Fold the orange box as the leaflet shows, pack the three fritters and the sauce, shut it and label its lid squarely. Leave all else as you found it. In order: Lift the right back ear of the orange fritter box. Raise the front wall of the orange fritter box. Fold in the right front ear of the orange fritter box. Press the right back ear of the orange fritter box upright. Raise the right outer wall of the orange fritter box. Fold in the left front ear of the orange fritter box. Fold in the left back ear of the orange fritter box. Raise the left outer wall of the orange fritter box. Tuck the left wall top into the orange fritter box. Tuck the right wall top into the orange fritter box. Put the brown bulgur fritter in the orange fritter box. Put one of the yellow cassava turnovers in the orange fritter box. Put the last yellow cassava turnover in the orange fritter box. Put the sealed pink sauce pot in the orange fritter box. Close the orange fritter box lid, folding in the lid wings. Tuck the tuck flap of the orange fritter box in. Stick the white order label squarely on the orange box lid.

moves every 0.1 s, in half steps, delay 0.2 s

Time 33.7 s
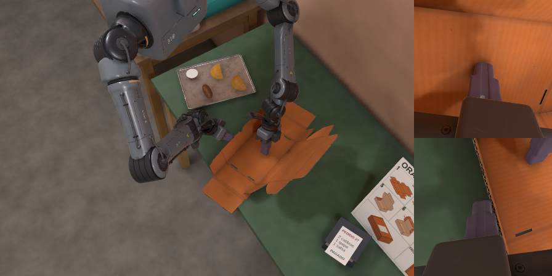C558 R496888493551585515563475427000e439792415 L531901484487594470434469431000e549801572

R454510487517526510500
R454510485517526510500
R458510480517526510500
R459508476517526510500e465486488
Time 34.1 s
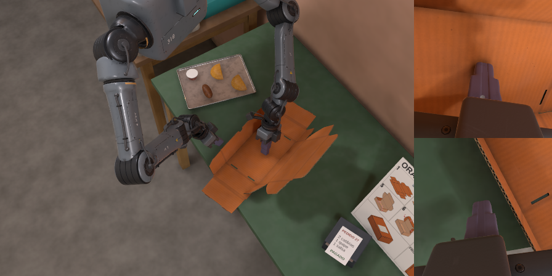C558 R485890490547587516546492412000e426793413 L531901484487595470434469431000e549801572

R461508474515526512500
R459510474515526512500
R459510474515526510500
R459508476515524510500
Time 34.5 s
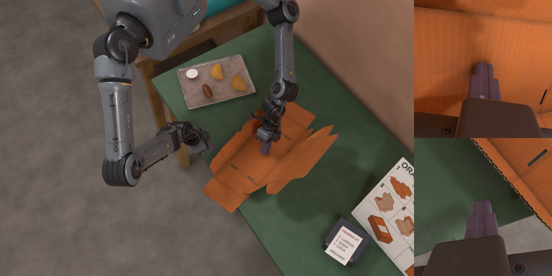C558 R477892484543588518527507404000e418790410 L531901484487595470434469431000e549801572

R468506479513520509500
R478506486509514505500
R487504493504508504500
R494500499502502502500
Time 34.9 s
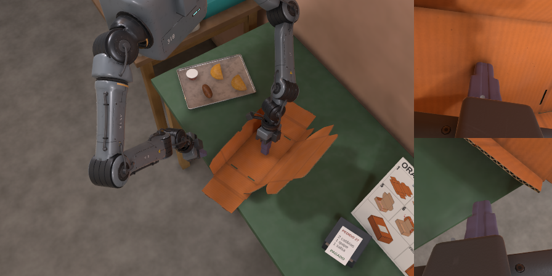C558 R471893480541589520512516402000e412787409 L531901484487595470434469431000e549801572

hold
hold
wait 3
R498502502
hold
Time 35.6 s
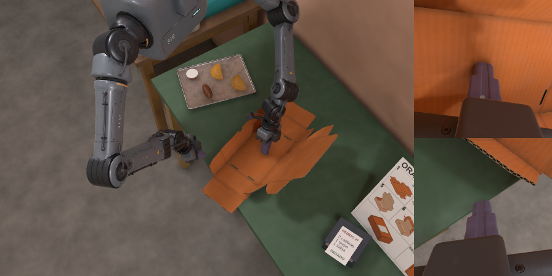C558 R470894479540589521510518402000e411786409 L531901484487595470434469431000e549801572

hold
hold
R518504478506512503500
R540508456511524505500e515490490
R549510447513528507500e521490492
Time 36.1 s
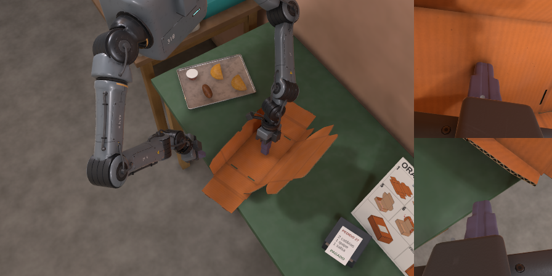C558 R470894479540589521509519402000e411786409 L531901484487595470434469431000e549801572

R547510453513528507500e519494494
R552502462513526507500
R559502472511528509500
R573502484511530507500
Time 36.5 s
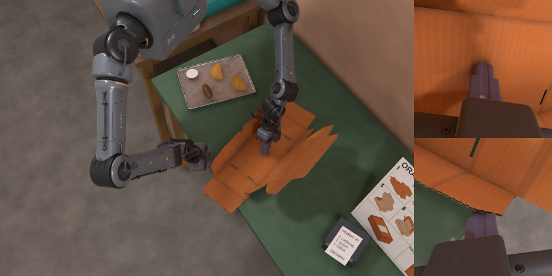C558 R480895470541589521490527404000e414785407 L531901484487595470434469431000e549801572

R575498506513528505500
R565494521513528507500
R561496530513528507500e546522519
R541504546513528505500e539528524
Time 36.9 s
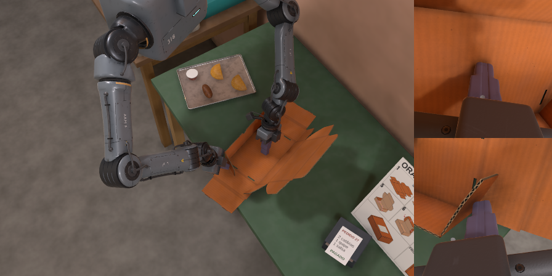C558 R494895467540589521470535411000e422787408 L531901484487595470434469431000e549802572

R522508558513528505500
R502512554511522505500
R492510539506514503500
R490508519502508502500
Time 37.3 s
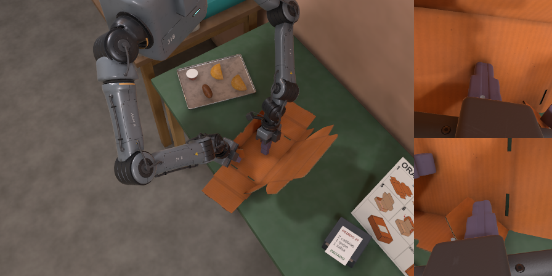C558 R504895476540589521450541424000e430793413 L531901484487595470434469431000e549802572

hold
hold
R495500494
R492494467504498500500
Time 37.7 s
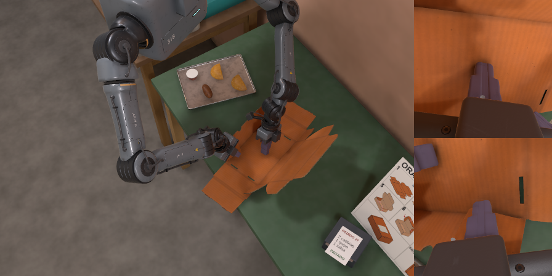C558 R503896481541589521444542429000e430796416 L531901484487595470434469431000e549802572

R487486437506498497500
R478484422504500496500e458460466
R470488425506500495500e456458468
R474490420506500495500e457460472
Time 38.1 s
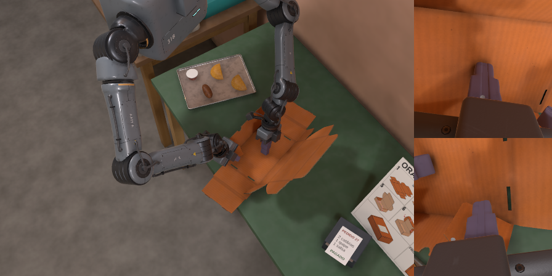C558 R502894471542588523445544430000e423790411 L531901484487595470434469431000e549802572

R481490417504498496500e463464478 Le500500496
R499494414504498496500e478470484
R513500414506500495500e495480488
R526506419506500497500e511490493
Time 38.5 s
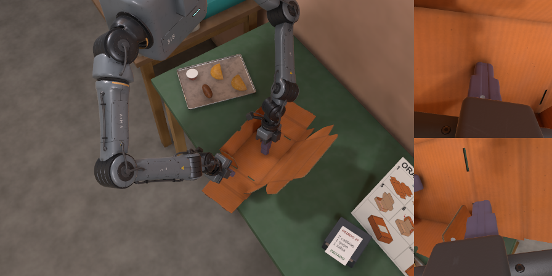C558 R497892456544586526447548431000e417784407 L531901484487595470434469431000e549801571

R536508422506500497500e524498498
R549508429506500495500e536504502
R557508434504500496500e547508505
R564506439504500496500e555510508
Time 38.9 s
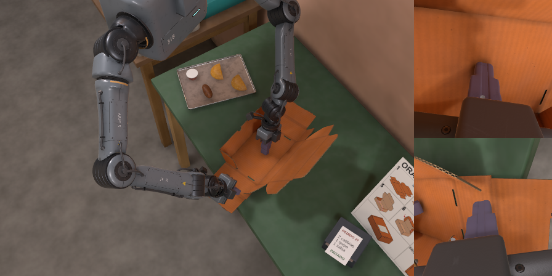C558 R505893435547583530448553433000e421781405 L531901484487595470434469431000e550801571

R567504451504500496500
R558506494
R540508538
R502510558498500504500
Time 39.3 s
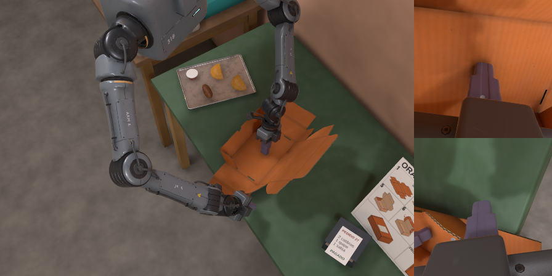C558 R519894423550580533451557435000e432784408 L531901484487595470434469431000e550801571

R470506559494500505500
R456498559492500505500
R456492561495502507500e473492491
R473484565495502507500
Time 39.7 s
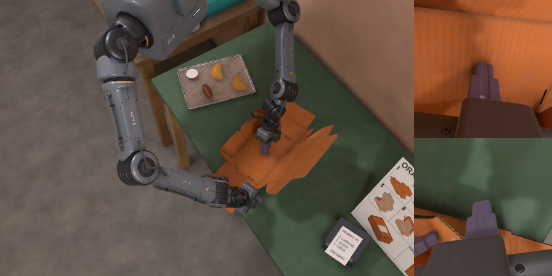C558 R520895434548582531450555434000e432786409 L531901484487595470434469431000e550801571

R487482572494500505500
R502488576494500505500
R514496573495500507500
R534508559495500507500
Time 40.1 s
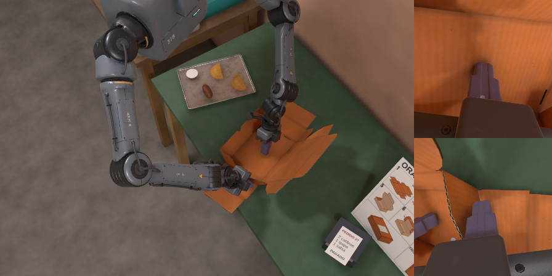C558 R515892448545585527447550432000e428785408 L531901484487595470434469431000e550801571

R547520541494500505500e563520530
R544524521494500505500
R533520505496500504500
R516512498
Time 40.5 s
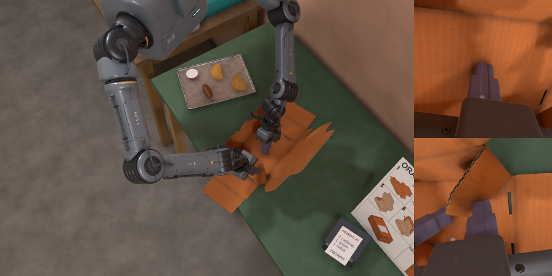C558 R522894461542588523445544430000e438790413 L531901484487595470434469431000e550801571

hold
R498500498
R492498497498500502500
R465488488495500509500
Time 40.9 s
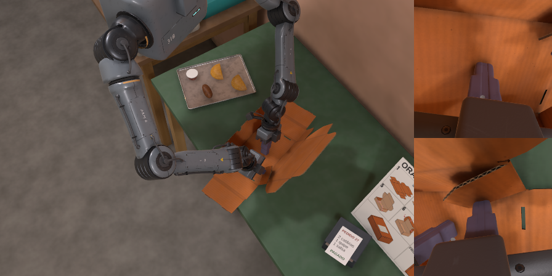C558 R526896461540589521444542429000e444791416 L531901484487595470434469431000e550801571

R435480475492500515500
R421482460490500519500
R423490454490500521500e475470472
R419496454490500521500e477472476
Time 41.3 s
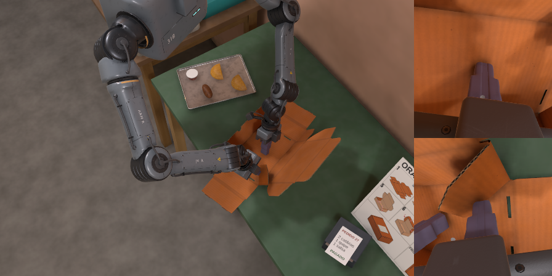C558 R517893457533593517441534427000e438787411 L531901484487595470434469431000e550801571

R415502455490500519500e472478479
R413506453490500521500e472482483
R416508448490500521500e474484487
R422512442490500519500e477484488
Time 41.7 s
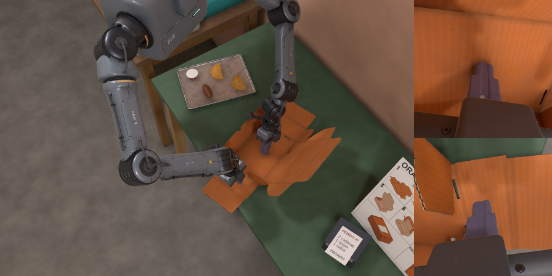C558 R499892447519598510437519425000e432782406 L531901484487595470434469431000e550801571

R425514441490500519500e481488492
R440512450492500517500e487492495
R458508464493500513500e494494497
R476504482e498496498
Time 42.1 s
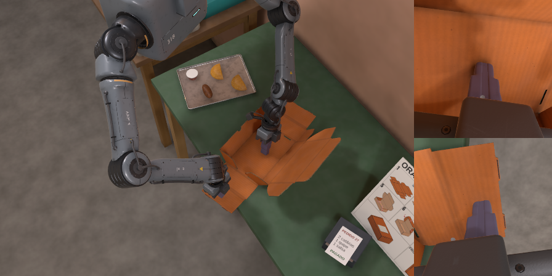C558 R485894435506600503435506424000e428779404 L531901484487595470434469431000e550801571

R491502495
hold
hold
R498520504
